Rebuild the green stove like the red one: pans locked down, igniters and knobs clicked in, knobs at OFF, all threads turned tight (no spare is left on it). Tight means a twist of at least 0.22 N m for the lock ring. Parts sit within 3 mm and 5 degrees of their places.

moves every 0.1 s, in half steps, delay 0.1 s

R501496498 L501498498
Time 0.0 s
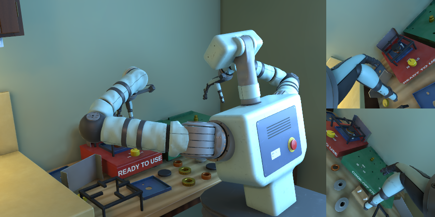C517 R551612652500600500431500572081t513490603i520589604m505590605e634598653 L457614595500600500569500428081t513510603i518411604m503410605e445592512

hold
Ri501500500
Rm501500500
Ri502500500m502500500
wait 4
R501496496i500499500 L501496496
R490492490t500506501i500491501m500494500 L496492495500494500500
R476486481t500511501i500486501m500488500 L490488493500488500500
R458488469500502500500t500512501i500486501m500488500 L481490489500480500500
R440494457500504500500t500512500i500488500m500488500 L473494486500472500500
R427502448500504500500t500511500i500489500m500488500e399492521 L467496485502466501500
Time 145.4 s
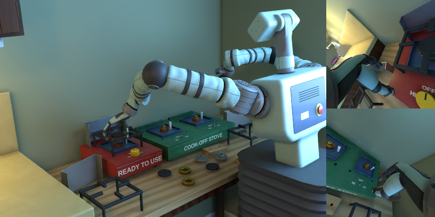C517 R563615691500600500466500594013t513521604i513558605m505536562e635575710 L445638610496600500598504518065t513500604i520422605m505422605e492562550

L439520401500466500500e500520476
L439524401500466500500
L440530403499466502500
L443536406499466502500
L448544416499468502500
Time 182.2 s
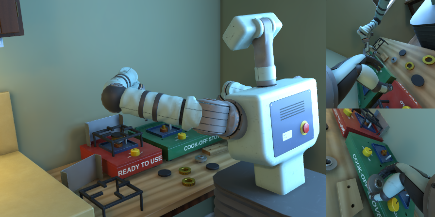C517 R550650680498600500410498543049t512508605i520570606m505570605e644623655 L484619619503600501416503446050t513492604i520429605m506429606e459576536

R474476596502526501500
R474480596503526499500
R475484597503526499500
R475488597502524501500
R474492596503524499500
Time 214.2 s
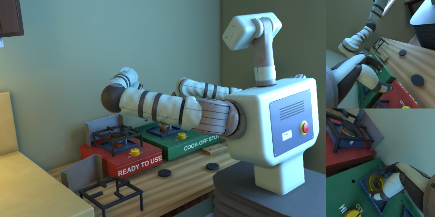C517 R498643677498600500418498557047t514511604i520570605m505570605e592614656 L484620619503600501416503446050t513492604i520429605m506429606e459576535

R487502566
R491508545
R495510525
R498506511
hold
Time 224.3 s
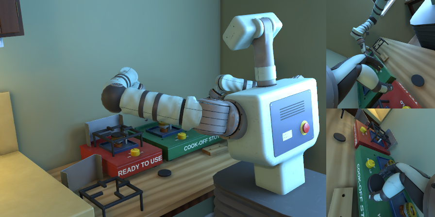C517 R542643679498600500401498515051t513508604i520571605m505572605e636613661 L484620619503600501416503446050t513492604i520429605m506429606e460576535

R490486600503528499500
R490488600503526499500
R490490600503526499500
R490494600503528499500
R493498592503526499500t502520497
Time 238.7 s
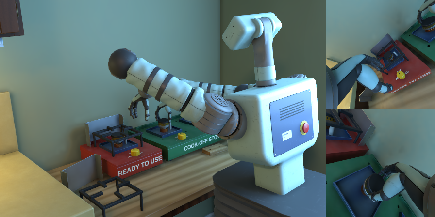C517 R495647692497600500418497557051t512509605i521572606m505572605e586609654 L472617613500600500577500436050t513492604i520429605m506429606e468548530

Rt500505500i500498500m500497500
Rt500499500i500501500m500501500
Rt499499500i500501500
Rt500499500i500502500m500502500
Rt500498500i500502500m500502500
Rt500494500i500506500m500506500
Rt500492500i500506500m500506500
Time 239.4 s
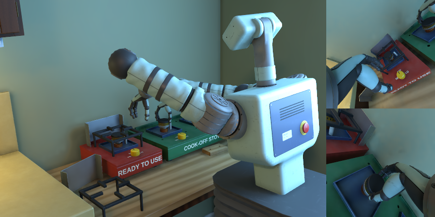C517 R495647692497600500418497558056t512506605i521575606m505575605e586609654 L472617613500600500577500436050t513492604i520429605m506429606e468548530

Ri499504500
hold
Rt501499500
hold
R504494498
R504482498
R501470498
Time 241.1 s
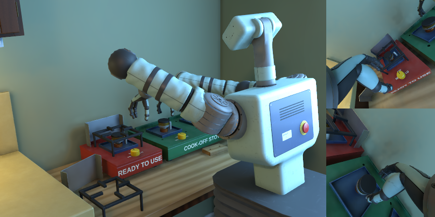C517 R499638694497600500420497560057t513504605i520574606m505573605e588605656 L472617613500600500577500436050t513492604i520429605m506429606e468548530

R584484547502512501500t500510500i500489500m500493500
R592486553502514501500t500509500i500496500m500495500
R597490554502516501500t500503500i500495500m500496500
R597494554502516501500t500503500
R594496554502514501500t500502499i500496499
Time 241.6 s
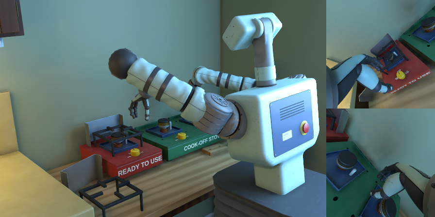C517 R523635708495600503429494570035t513515605i520563606m505562605e608605663 L472617613500600500577500436050t513492604i520429605m506429606e468548530

R594496554502514501500t500509498i500494499m500495499
R594498554502514501500t500501500i500499500m500499500
R594500554503514499500i500502500m500501500
R594500554503516499500i500503500
R595502553502516501500
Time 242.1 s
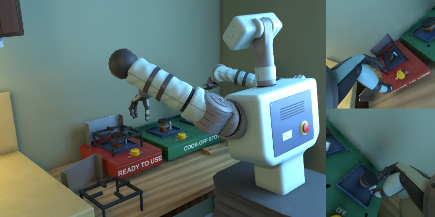C517 R549635724495600506439492579030t513518605i520560605m505560605e627605664 L472617613500600500577500436050t513492604i520429605m506429606e468548530

R593502551502514501500
R592504553503514499500
R592506553503514499500
R592508553504516501500
R592512553504516501500
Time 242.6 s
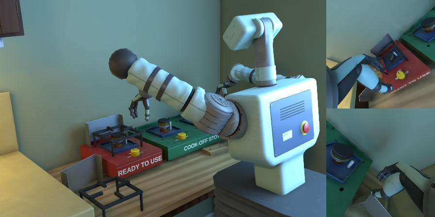C517 R575637739495600508450490586031t513517605i520561605m505561605e640604663 L472617613500600500577500436050t513492604i520429605m506429606e468548530

R589516551503514499500
R579518544503512499500
R562520533503512499500
R541520521503508499500
R524518511503504499500
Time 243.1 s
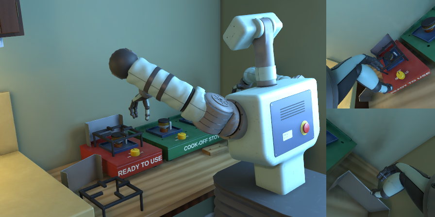C517 R597643752496599511461488591031t513517605i520561605m505561605e644604661 L472617614500600500577500436050t513492604i520429605m506429606e468548530

R509508504
R501500498500502500500
hold
hold
hold
hold
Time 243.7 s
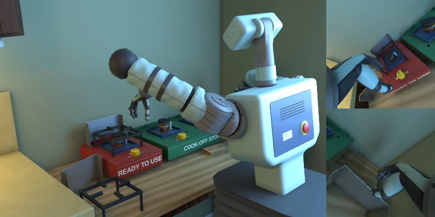C517 R599646753496599511463488592031t513517605i520561605m505561605e643606661 L472617614500600500577500436050t513492604i520429605m506429606e468548530

R498494496
R496494495
hold
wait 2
R502512497t500506500i500496500m500495500
R502528497502498501500
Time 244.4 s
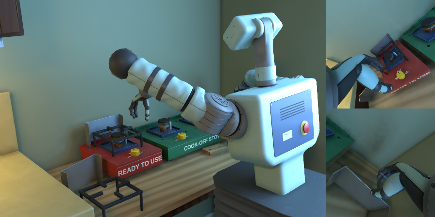C517 R598646753496599511463488592031t513517605i520561605m505561605e643606661 L472617614500600500577500436050t513492604i520429605m506429606e468548530

R499536497t500506500i500496500m500495500
R501538496500500500500t500505500i500496500m500495500
R501530496t500505500i500496500m500495500
R499518497t500505500i500496500m500495500
R499506497t500505500i500496500m500495500
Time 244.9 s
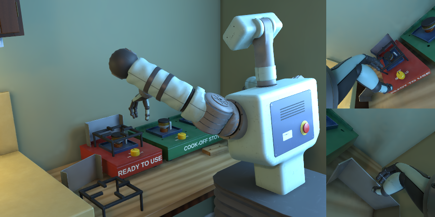C517 R598656753495599511462488592017t513525605i520555605m505554605e642610661 L472617614500600500577500436050t513492604i520429605m506429606e468548530

R501498496t500505500i500496500m500495500
Rt500505500i500496500m500495500
Rt500505500i500496500m500495500
Rt500506500i500496500m500495500
Ri500495500m500499499
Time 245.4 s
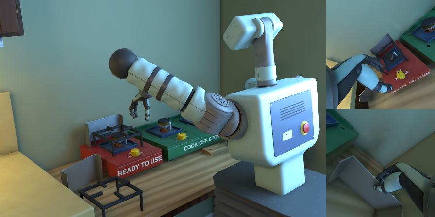C517 R598657753495599511462488592003t513532605i520549605m505547606e642611660 L472617613500600500577500436050t513492604i520429605m506429606e468548530

Rt500501499i500495500m500500499
Ri500495500
Rt502522491i498492496m499489495
Rt505539477i496484491m498481489
Rt508548463i494478486m497476484
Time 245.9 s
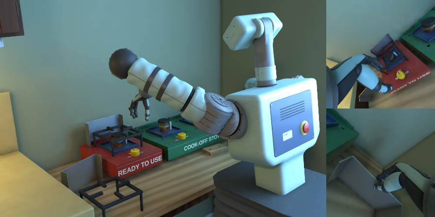C517 R598657753495599511462488592000t513534605i520545606m505546605e642611660 L472617614500600500577500436050t513492604i520429605m506429606e468548530

Ri495477485m497476483
Rt509544464i496476485
hold
Ri495476486
hold
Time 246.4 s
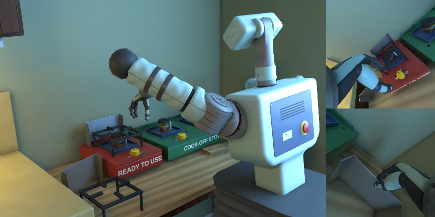C517 R598657753495599511462488592000t513537604i520546605m506546605e642611660 L472617614500600500577500436050t513492604i520429605m506429606e468548530

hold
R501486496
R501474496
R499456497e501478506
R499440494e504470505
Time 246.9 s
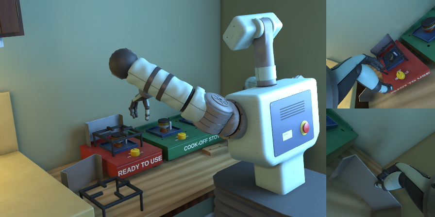C517 R598654753495599511462488592000t514537604i520546605m506546605e642610661 L472617614500600500577500436050t513492604i520429605m506429606e468548530

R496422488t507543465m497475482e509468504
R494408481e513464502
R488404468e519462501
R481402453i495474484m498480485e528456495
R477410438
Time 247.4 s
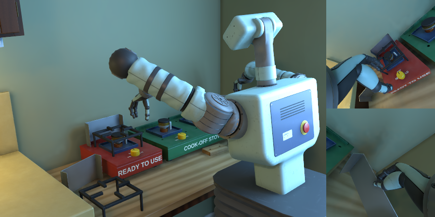C517 R596632748495599512462487592000t519538604i519547606m505541603e648600661 L472617614500600500577500436050t513492604i520429605m506429606e468548530

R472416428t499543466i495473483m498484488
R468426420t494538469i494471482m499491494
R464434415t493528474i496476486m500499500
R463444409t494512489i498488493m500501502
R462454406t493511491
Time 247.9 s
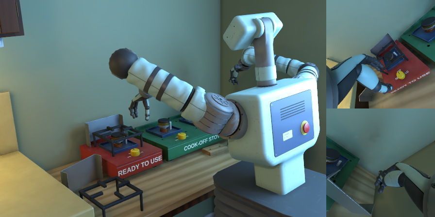C517 R587612728495599512462487592000t527564589i517536600m503526593e656588658 L472617613500600500577500436050t513492604i520429605m506429606e468548530

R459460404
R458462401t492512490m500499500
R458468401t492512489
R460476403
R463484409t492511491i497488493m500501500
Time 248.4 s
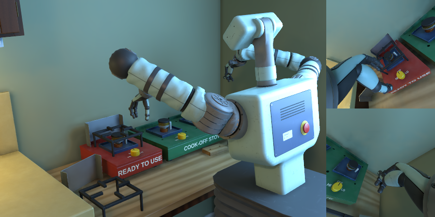C517 R576603702495599512463487592000t528563590i517537600m503525594e658581656 L472617613500600500577500436050t513492604i520429605m506429606e468548530

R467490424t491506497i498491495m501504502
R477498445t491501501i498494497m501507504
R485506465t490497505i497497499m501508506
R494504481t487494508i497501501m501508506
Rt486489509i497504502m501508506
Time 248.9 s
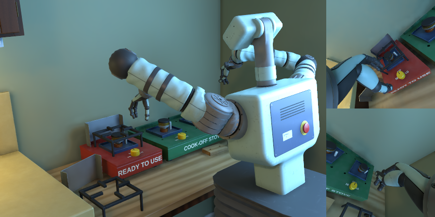C517 R569603687495599512462487592000t529559594i517537601m504532599e654580658 L472617613500600500577500436050t513492604i520429605m506429606e468548530

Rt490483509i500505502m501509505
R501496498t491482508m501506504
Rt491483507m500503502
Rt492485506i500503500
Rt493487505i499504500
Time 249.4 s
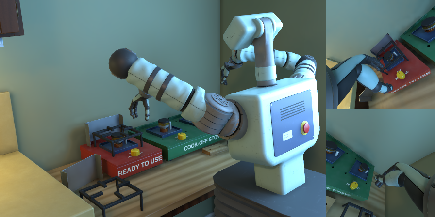C517 R569603687495599511462488592000t525551600i516540602m505542605e653580658 L472617613500600500577500436050t513492604i520429605m506429606e468548530

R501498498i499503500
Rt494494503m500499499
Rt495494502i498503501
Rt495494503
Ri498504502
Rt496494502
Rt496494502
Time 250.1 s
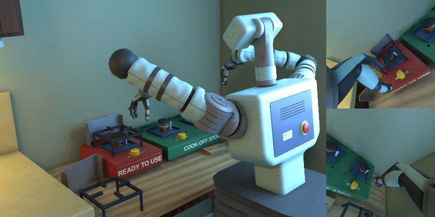C517 R569603687495599511462488592000t524547602i515539601m505541605e654580658 L472617613500600500577500436050t513492604i520429605m506429606e468548530

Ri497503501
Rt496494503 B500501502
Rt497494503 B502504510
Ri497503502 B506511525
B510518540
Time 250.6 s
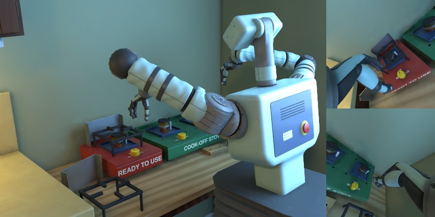C517 R568603686495599511461488591000t524546602i515539601m505542605e651580659 L471617612500600500578500437050t513492604i520429605m506429606e468548528

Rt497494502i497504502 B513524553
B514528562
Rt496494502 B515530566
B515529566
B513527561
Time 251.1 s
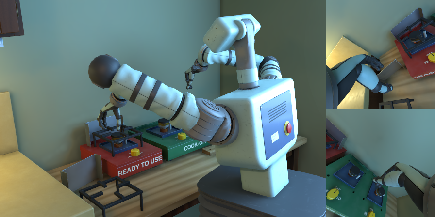C517 R521603675493599510443488581000t524544603i515540603m505542605e610580665 L442618582500600500589500454050t513492604i520429605m506429606e458548499

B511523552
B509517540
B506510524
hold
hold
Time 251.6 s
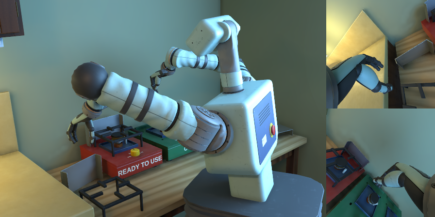C517 R487603657492599509430488570000t524544603i515540603m505542605e576580664 L425617552500600501596500470050t513492604i520429605m506429606e455548474

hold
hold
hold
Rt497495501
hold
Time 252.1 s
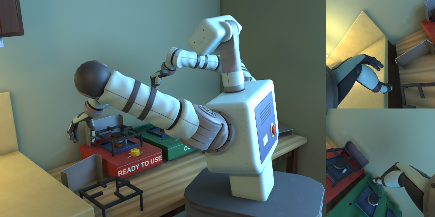C517 R488603658491599509430488570000t524544603i515540603m505542605e576580664 L426617553500600500596500471050t513492604i520429605m506429606e455548474

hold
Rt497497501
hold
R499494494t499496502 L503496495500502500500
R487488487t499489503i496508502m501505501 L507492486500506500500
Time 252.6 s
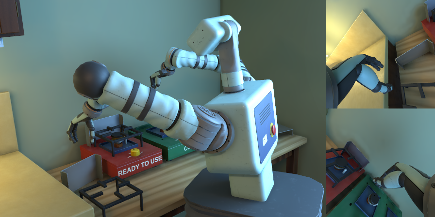C517 R488603658491599509430488570000t524544602i515540603m505542605e576580664 L426617553500600500596500471050t513492604i520429605m506429606e455548474

R474484475500498500500t499479503i496516503m501514501 L514486473500510500500
R456488458500496500500t498475502i497520502m500518500 L523488455500518500500
R442492443500496500500t495482500i498517501 L529492443500524500500
R429498434502496501500t494490500 L531496434500528500500
R422504430502494501500t494496499m501503500 L529500433500530500500
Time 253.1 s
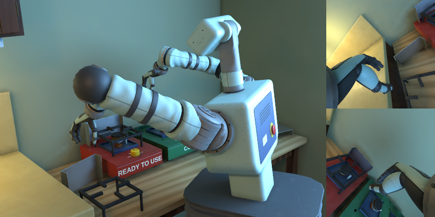C517 R478601650491599508428488569024t523521605i513556605m504558605e562581663 L430615544499600500591501458050t513492604i520429605m506429606e457550462

R420508429500494500500t496498500 L528504441498526499500
R422512430499494502500t497499500 L526504455498518499500
R424516431499494502500t497500500 L525506471501510498500
R422520433e413524450 L521504483500506500500
R424524434501496503500 L513500495498502499500
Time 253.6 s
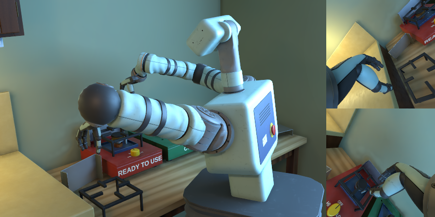C517 R455604631492599508425488565031t516517605i513560605m504562606e535584655 L437617530499600501580501440050t513492604i520429605m506429606e464556443

R425528432501494503500t499500500
R426532435499494502500
R427534436499494502500t499500500 L503498499
R429538437501494503500
R432546439501494503500
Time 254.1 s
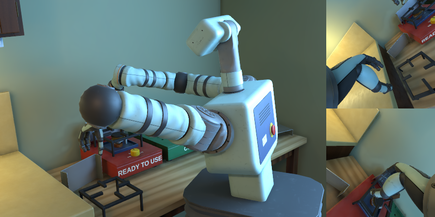C517 R433613612491599507422489561031t514517605i513560605m504562606e515589638 L439617529500600500580500440050t513492604i520429605m506429606e465556442

R435554443499494502500
R437560447499494502500
R445570453t499500500
R454576461499496504500
R469574474499496504500
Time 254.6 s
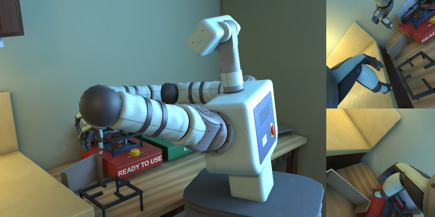C517 R414629596492599508419489558031t513517605i513560605m504562606e502596617 L439617529500600500580500440050t513492604i520429605m506429606e465556442

R483566486499496502500
R495550497
R502530501
R502512501
hold
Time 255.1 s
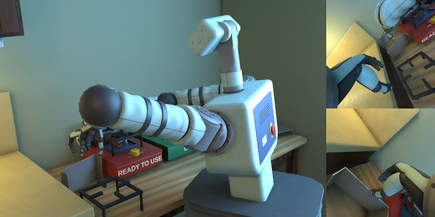C517 R409645592490599507418488556031t513517605i513560605m504562606e501603609 L439617529500600500580500440050t513492604i520429605m506429606e465556442

hold
hold
hold
R505496503
R507496505
hold
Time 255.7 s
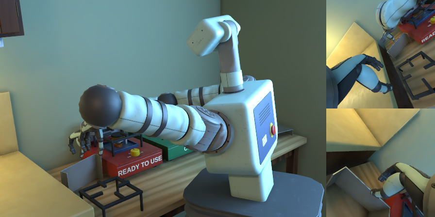C517 R409646592490599507418488556031t513517605i513560605m504562606e501603609 L439617529500600500580500440050t513492604i520429605m506429606e465556442

hold
hold
R506514502t500506500i499499500m501494500
R506530502
R504536501499498502500t500506500i499499500
R504536501t500505499i499499500m501494499
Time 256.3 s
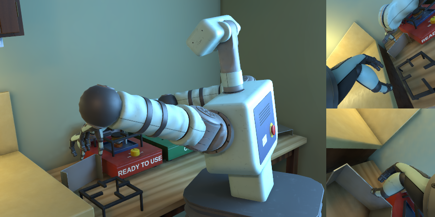C517 R409649593490599507418488556025t513521605i513557605m504560606e501605609 L439617529500600500580500440050t513492604i520429605m506429606e465556442

R504530501t500505500m501493499
R504520501t500505500i499500500
R504508501i499500500m501494499
Rt500505500m501494500
Rt500505500i498501501m501494500
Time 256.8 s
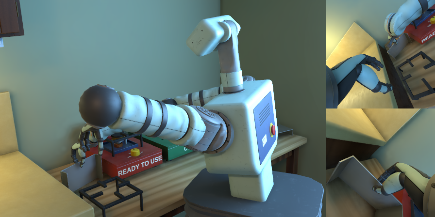C517 R409657593490599506417488555013t513528605i514552604m505554606e502609608 L439617529500600500580500440050t513492604i520429605m506429606e465556442

Rt500505500m501494500
Rt500505500i498502501m500493499
Rt500505500i498501501m500492499
Ri498501501
Rt500501500i500506501m501492499
